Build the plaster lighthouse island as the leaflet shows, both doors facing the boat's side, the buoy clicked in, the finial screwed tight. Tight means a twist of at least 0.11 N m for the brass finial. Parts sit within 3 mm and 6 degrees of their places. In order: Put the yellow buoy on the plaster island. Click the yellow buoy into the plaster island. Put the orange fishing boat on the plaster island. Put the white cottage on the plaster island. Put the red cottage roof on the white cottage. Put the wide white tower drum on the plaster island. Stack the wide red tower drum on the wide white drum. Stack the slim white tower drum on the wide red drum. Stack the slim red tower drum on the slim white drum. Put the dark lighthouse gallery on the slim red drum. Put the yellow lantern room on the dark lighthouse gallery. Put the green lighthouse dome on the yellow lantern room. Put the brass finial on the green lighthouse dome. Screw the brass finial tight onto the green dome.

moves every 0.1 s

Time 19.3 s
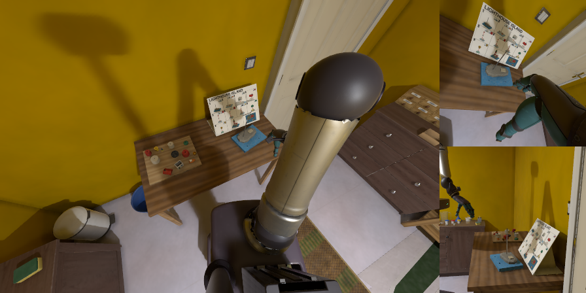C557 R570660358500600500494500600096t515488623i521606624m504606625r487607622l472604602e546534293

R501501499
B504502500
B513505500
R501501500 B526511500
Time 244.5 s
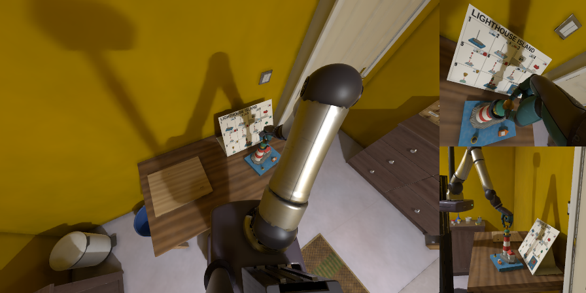C556 R566676379500600500487500599010t515529625i516563626m507545569r490542562l479540556e555547313

Rt502498500i499502500
Rt501495500i499505500
Rt499495500i500504500
Rt493498500i506502500
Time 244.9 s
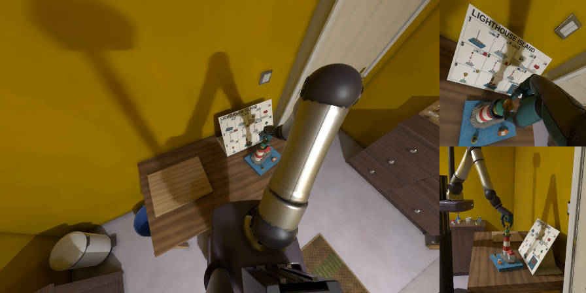C556 R566676379500600500487500599015t517526625i515566626m507545569r490542562l479540556e555547313

Rt486502500i512498500
Rt484507499i514494499
Rt490508499i510492499
Rt499510500i502491499
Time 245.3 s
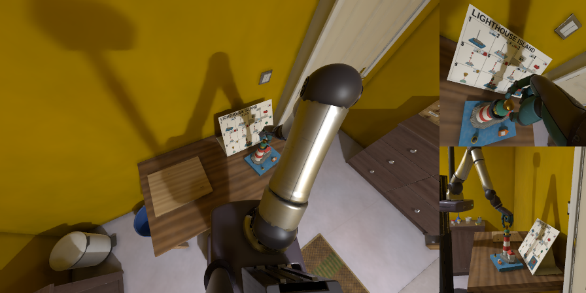C556 R566676379500600500487500599009t500530624i530562626m507545569r490542562l479540556e555547313

Rt507511500i496489498
Rt510512499i493487497
Rt510507499i494491497
Rt510506499i494491497
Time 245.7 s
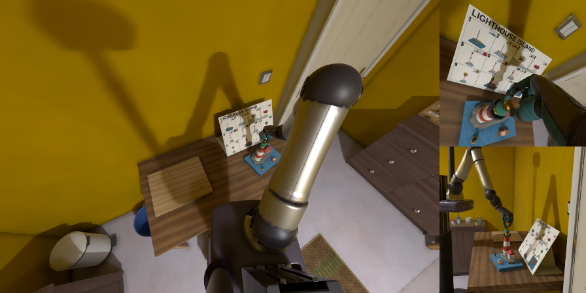C556 R566675379500600500487500599000t503535625i529557626m507545569r490542562l479540556e555547313

Rt511507498i494491496
Rt511508498i494491496
Rt511509497i493491495
Rt512510497
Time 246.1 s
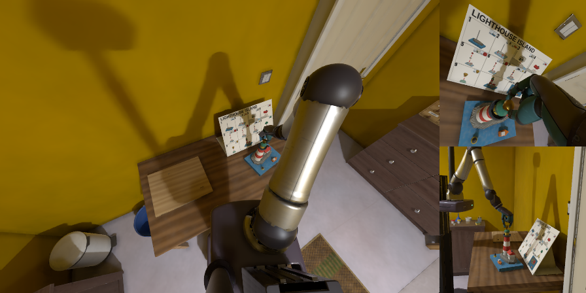C556 R566675379500600500487500599006t506531625i525560626m507545569r490542562l479540556e555547313

Rt511511496i494489496
Rt510512496
hold
Rt503499500i498501500
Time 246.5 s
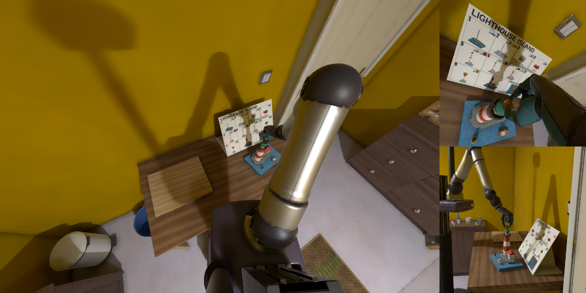C556 R566676379500600500487500599010t515529624i516563626m507545569r490542562l479540556e555547313

Rt502496500i499504500
Rt501495500i499504500
Rt496497500i504503500
Rt489501500i510499500
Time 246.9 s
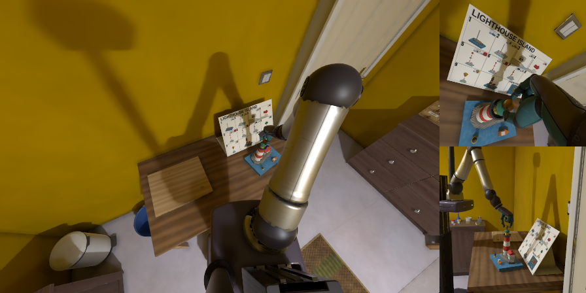C556 R566676379500600500487500599017t516524625i516567626m507545569r490542562l479540556e555547313

Rt484505500i514495500
Rt486508500i512493500
Rt495509499i505492499
Rt504511499i497490498
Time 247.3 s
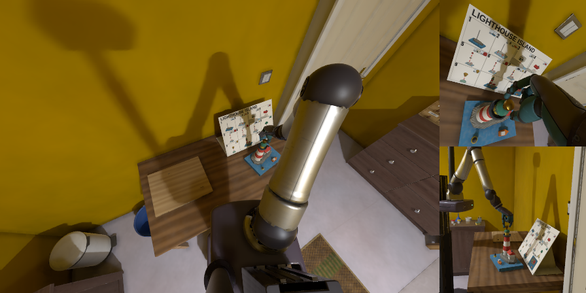C556 R566676379500600500487500599009t499530625i531562626m507545569r490542562l479540556e555547313

Rt510512499i493487497
Rt511507500i494490497
hold
Rt510506499i495491496
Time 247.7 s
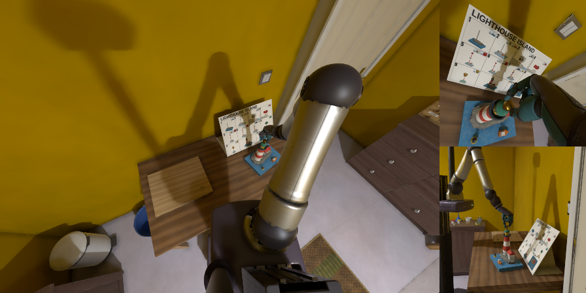C556 R566675379500600500487500599001t504535625i528558626m507545569r490542562l479540556e555547313

Rt510506498i494491496
Rt511507497i493491495
Rt512508497i493490496
Rt512510497i494489496
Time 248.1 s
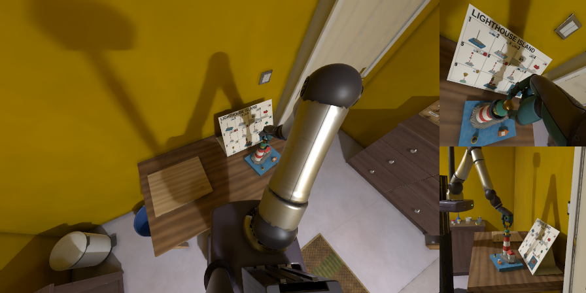C556 R566676379500600500487500599008t509531625i522562626m507545569r490542562l479540556e555547313

Ri495488496
Rt508513496
Rt503499500i497500500
Rt502497499i499503500
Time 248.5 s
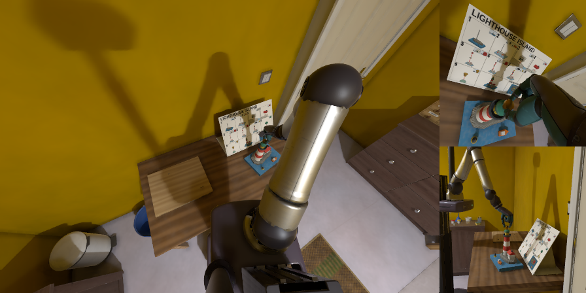C556 R566676379500600500487500599011t516528625i515563626m507545569r490542562l479540556e555547313

Rt501495500i499504500
Rt498496499i501503499
Rt492499500i508501500
Rt486504500i513497500
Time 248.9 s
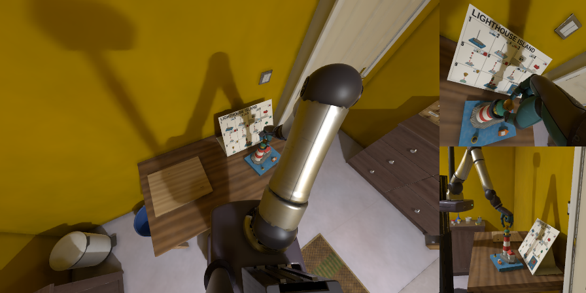C556 R566676379500600500487500599017t513524624i517567626m507545569r490542562l479540556e555547313

Rt485507500i514493500
Rt491508500i508492500
Rt500510500i500491499
Rt508512499i494488497
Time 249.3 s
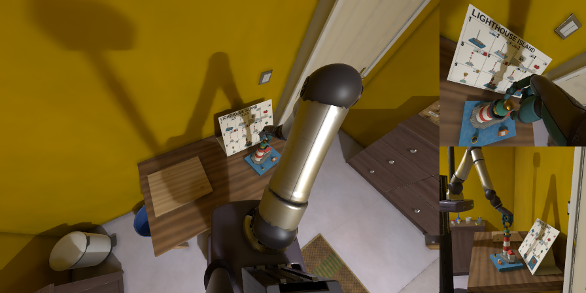C556 R566676379500600500487500599006t499531625i531560626m507545569r490542562l479540556e555547313

Rt510512498i493488496
Rt511507499i495491497
Rt511506499i495491497
Ri494491496
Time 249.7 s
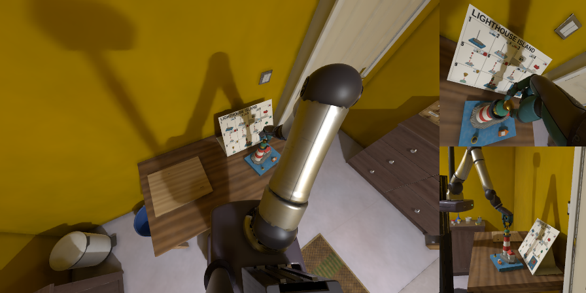C556 R566676379500600500487500599003t504534624i528558626m507545569r490542562l479540556e555547313

Rt511508498i493491496
Rt512509497
Rt512510497i494490496
Rt512511496i495489495
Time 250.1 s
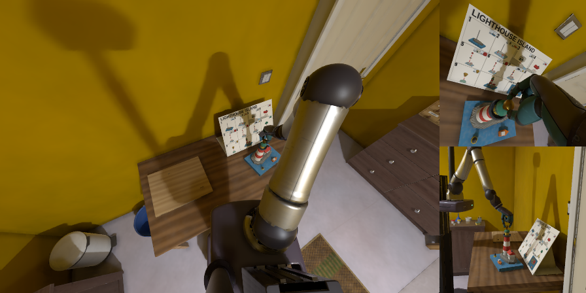C556 R566676379500600500487500599008t509530625i521562626m507545569r490542562l479540556e555547313

Ri496488496
Rt509513496
Rt503498500i498501500
Rt503495500i499504500
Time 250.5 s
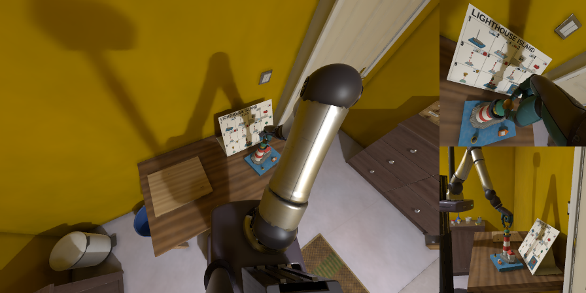C556 R566676379500600500487500599011t515529625i515563626m507545569r490542562l479540556e555547313

Rt501495500i499504500
Rt495497500i505502500
Rt488502500i511499500
Rt484506500i514495500
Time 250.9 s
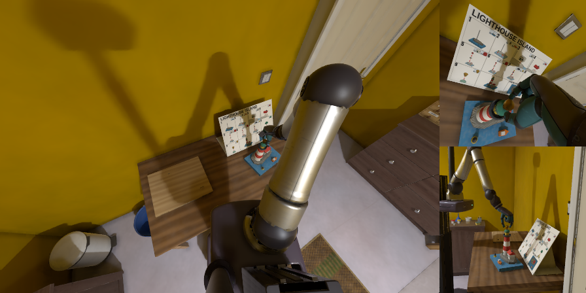C556 R566676379500600500487500599016t511524625i521566626m507545569r490542562l479540556e555547313

Rt488508500i511493500
Rt497509500i504492499
Rt505511499i496489497
Rt510513498i493487496
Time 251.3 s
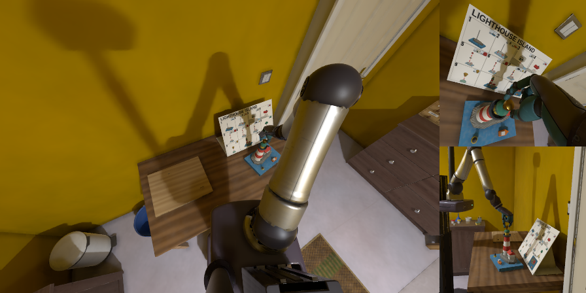C556 R566676379500600500487500599002t502534625i530558625m507545569r490542562l479540556e555547313

Rt510507499i494490497
Rt510507499
Rt510507499i494491497
Rt511507498
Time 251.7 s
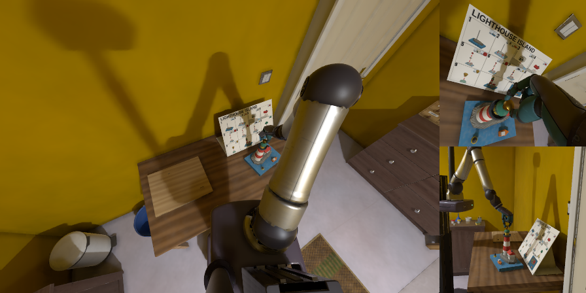C556 R566676379500600500487500599002t503534624i528558626m507545569r490542562l479540556e556547313

Rt512508498i493491496
Rt513509497i493491496
Rt513510497i493490496
Rt512512496
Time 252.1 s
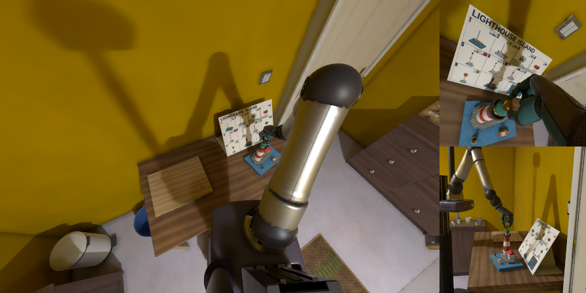C556 R566676379500600500487500599009t509530624i519562626m507545569r490542562l479540556e556547313

Rt511513496
Rt506512496i500488496
Rt505505498i500495498
Rt505497500i499503500
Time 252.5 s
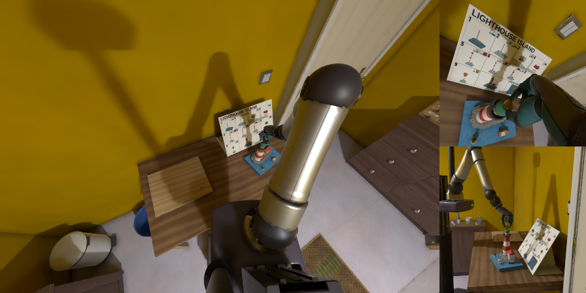C556 R566676379500600500487500599010t512529624i516563626m507545569r490542562l479540556e556547313

Rt505495500i499505500
Rt503496500
Rt500498500
Rt498499500
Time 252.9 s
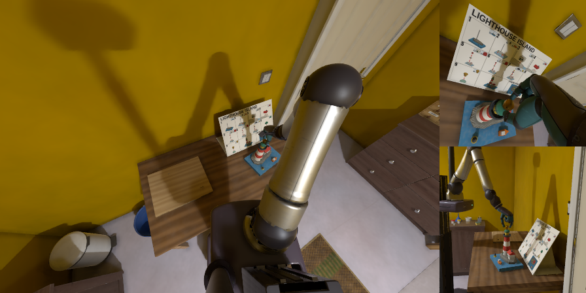C556 R566676379500600500487500599017t516524624i515567626m507545569r490542562l479540556e555547313

hold
Rt500501500m500500501
Rt500501500i500501499m499499504r500498503l500500502
Rl500499503
Rt499504500i500494500m500499504r500498504l500499503
Ri500496500
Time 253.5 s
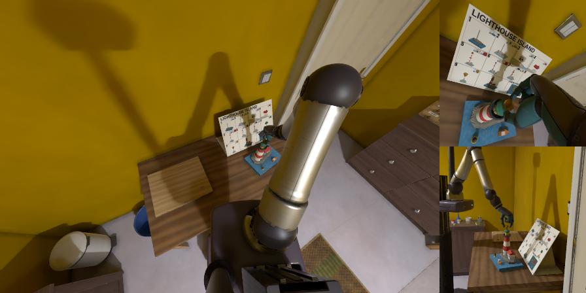C556 R566676379500600500487500599015t515525624i515567625m506543573r490540565l479539559e555547313

Rt499504500i500495500r500500501
Rt500501500i500499500
Rt501503499i501495499
Rt501507498i502490497m500500498r500500498l500500498
Rt501511497i502487496m500500497r500500497l501500497
Rm500500497r500500497
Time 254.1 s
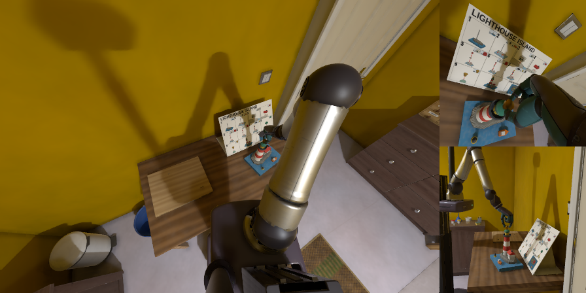C556 R566676379500600500487500599010t515528624i516563625m507543572r490540564l479539557e555547313

Rm500500497r500500497l501501497
Rm500500497r500500497
Rm500500497r500500497l500500498
Rm500500497r500500497l500500498
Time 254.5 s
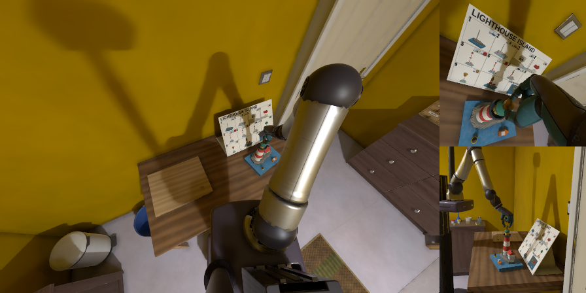C556 R566676379500600500487500599010t515529624i515563625m507543568r490540560l479540555e555547313

hold
Rm500500497r500501497l500501498
hold
Rm500500497l500501498
Rm500501498r499501499
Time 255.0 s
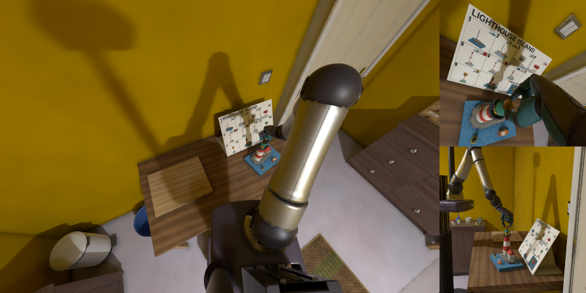C556 R566676379500600500487500599010t515529624i515563625m507544564r490541557l478541552e555547313

hold
hold
Rr500502499
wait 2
Rt501507498i501493498m500500501r500499501l500500501
Rt500496500i500504500m500500502r500499502l500500502
Rt498495500i501505500m500500503r500499503l500499502
Rt494497500i506503500m500500503l501499502
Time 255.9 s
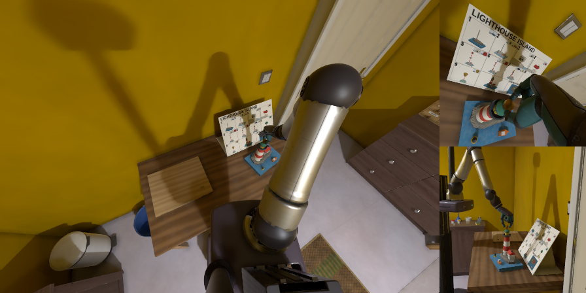C556 R566676379500600500487500599013t515527624i516565625m507544565r490542557l478541552e555547313

Rt488502500i511498500r500499502
Rt486506500i513494500m500500502r500499502l501500502
Rt490508500i509492500
Rt498509500i502492499m500500502
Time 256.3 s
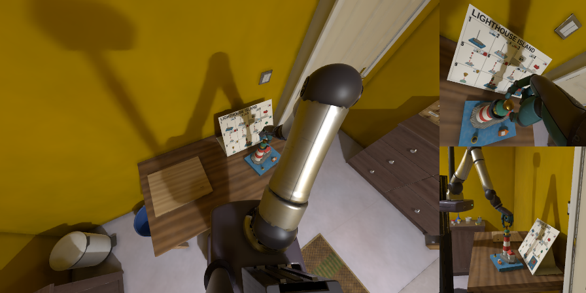C556 R566676379500600500487500599009t500530624i530562625m507544568r490541561l479540555e555547313

Rt506511499i496489497r500500501
Rt510512498i493488496l500500501
Rt510507499i494491497
Rt510506499
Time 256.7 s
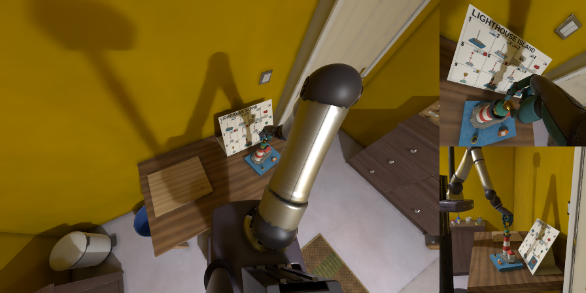C556 R566676379500600500487500599001t502535624i528558625m507544569r490541561l479540556e555547313

Rt511506499i495491497r500500501
Rt512507498i494491496m500500501
Rt513507498i493491496
Rt514508497
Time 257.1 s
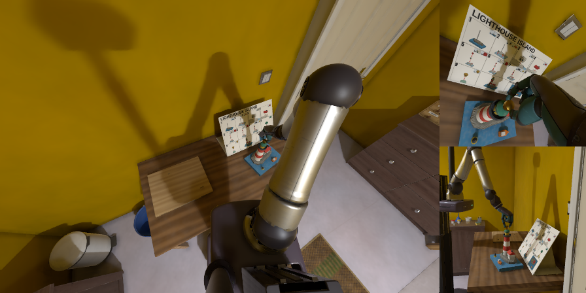C556 R566676379500600500487500599005t504533623i524560625m507544570r490541562l479540556e556547313

Rt514510497i494490496
Rt514511497
hold
Rt508498500i497501500
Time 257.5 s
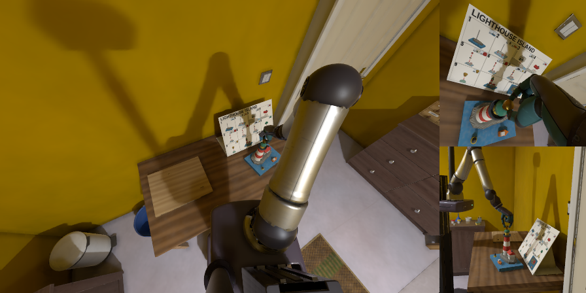C556 R566676379500600500487500599008t509530624i517562625m507544570r490541562l479540556e555547313

Rt508495500i498504500
Rt506494500i499505500
Rt498496500i503503500
Rt489500500i509500500
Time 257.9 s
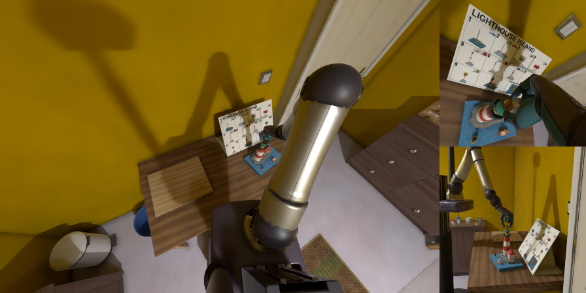C556 R566676379500600500487500599017t516524624i516567625m507544570r490541562l479540556e556547313

Rt485505500i514495500
Rt486508500i513493500
Rt494509500i506492499
Rt503510500i498490498
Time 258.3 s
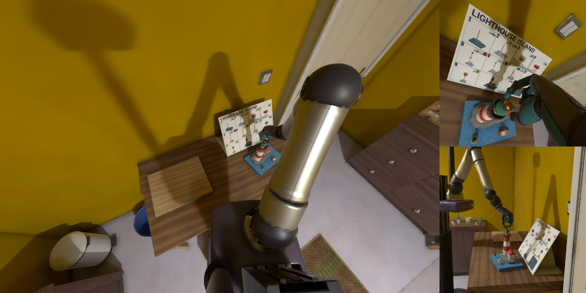C556 R566676379500600500487500599007t499531624i531560625m507544570r490541562l479540556e555547313

Rt509512499i493488497
Rt511508499
Rt510506499
Ri495492497
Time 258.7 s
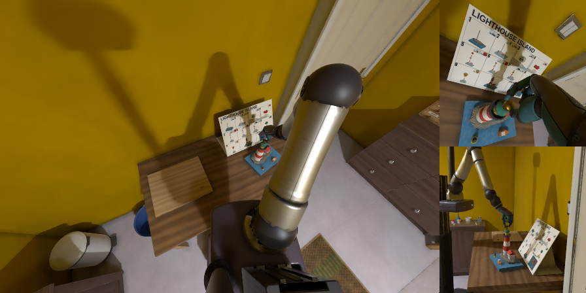C556 R566675379500600500487500599001t504535624i528557625m507544570r490541562l479540556e555547313

Rt510506498i494492496
Rt511507498i493492496
Rt513507497i493491495
Rt514508497i493491496
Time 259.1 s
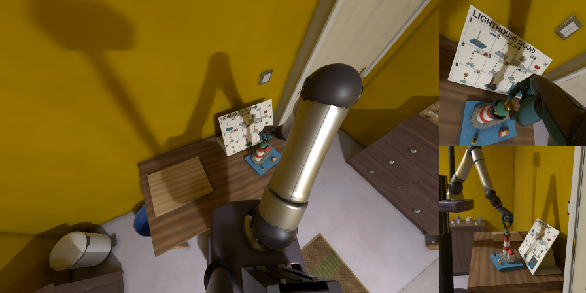C556 R566676379500600500487500599006t504532623i521560625m507544570r490541562l479540556e556547313

Rt515510497
Rt514511497
Rt509511497
R499499498500500500500t508506498i500493498
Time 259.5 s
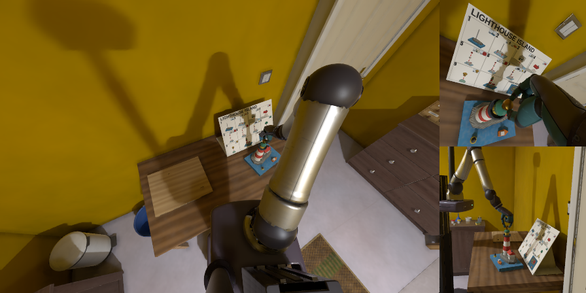C556 R566676379500600500487500599008t510531623i517562625m507544570r490541562l479540556e555547313

Rt507497500i498502500
Rt507493501i498506500
R498499498
hold
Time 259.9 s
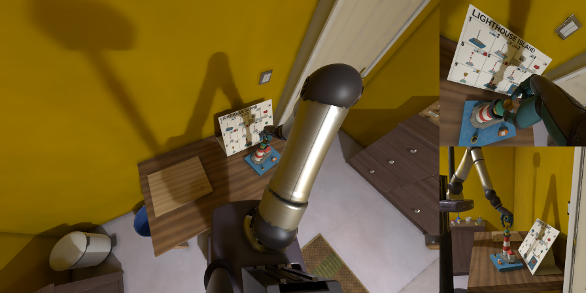C556 R566675379500600500487500599017t516524624i515567625m507544570r490541562l479540556e556547313

Rt499499500i500501500
Ri501500500
Rt500501500i500501500
Rt500501500m499500502r500500502l500500501
Rl500500502
Rt499498500i500502500m499500502r500500502
Rt499486500i500514500m500500502r500500502
Rt499485500i500514500l500499501
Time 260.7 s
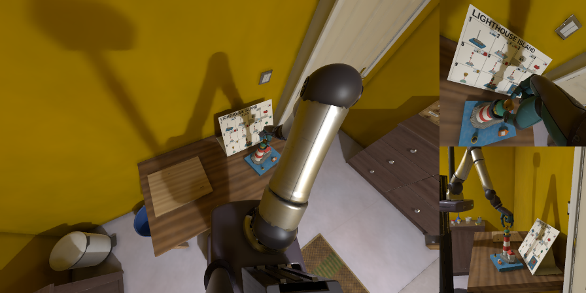C556 R566675379500600500487500599023t515521624i515573625m506544573r490541565l478540558e555547313

Rt500489500i500511500
Rm500499501
Rl501500501
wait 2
R500499499
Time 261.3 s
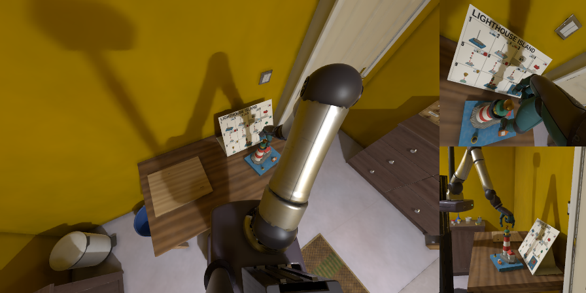C556 R566675379500600500487500599039t515510624i515584625m506543574r490541566l479540559e555547313

R500493499
R500484498
R500473491501500500500
R501464481503500501500
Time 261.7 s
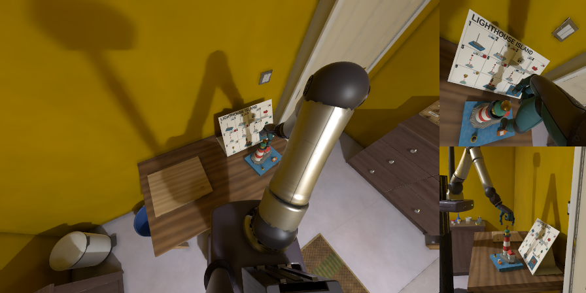C556 R566670378500600500487500599039t515510624i515584625m506543574r490541566l479540559e555545310

R502461468
R502465455503500501500
R502474447501500500500
R503484442499500500500
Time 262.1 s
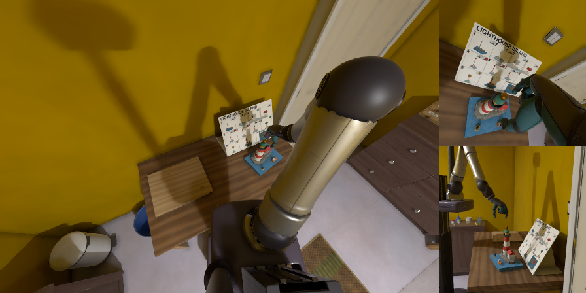C556 R567660366499600503487497599039t515510624i515584625m506543574r490541566l479540559e552536297

R502493446497500499500
R502499454
R501501468
R501501481498500500500
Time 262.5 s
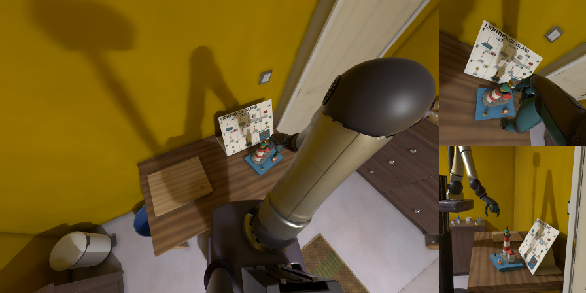C556 R567659352500600501487499599039t515510624i515584625m506543574r490541566l479540559e550532288

hold
hold
hold
hold
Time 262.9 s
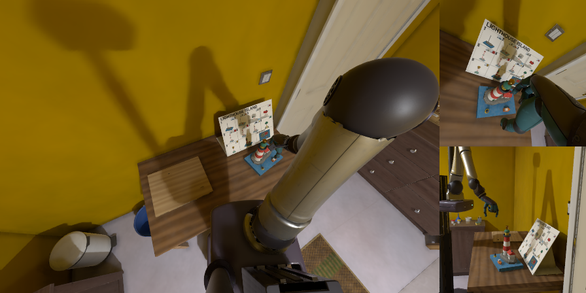C556 R568659351500600500487500599039t515510624i515584625m506543574r490541566l479540559e549532287

hold
hold
hold
hold
